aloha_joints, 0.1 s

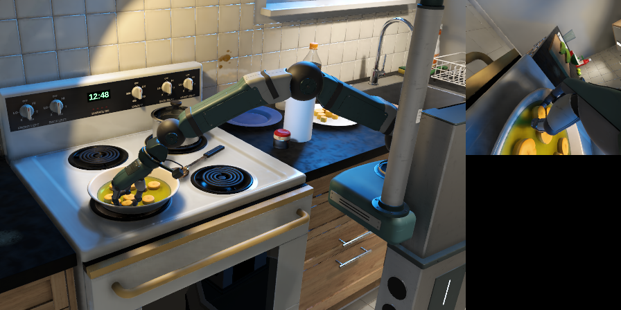R joints -65 56 63 21 -25, 384 679 41, 27 -3 -96, 9 100 0, 14, tips 16 27 125, 15 67 125, 7 45 64. Torso joints 657. Base. Camera -722 1067 725, 76 -49 -42, -53 -85 4
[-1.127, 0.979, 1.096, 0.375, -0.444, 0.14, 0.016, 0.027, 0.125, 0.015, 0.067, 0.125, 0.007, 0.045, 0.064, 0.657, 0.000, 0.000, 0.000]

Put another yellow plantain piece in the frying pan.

[-1.127, 0.986, 1.095, 0.368, -0.444, 0.00, 0.016, 0.029, 0.125, 0.015, 0.065, 0.125, 0.007, 0.045, 0.064, 0.657, 0.000, 0.000, 0.000]
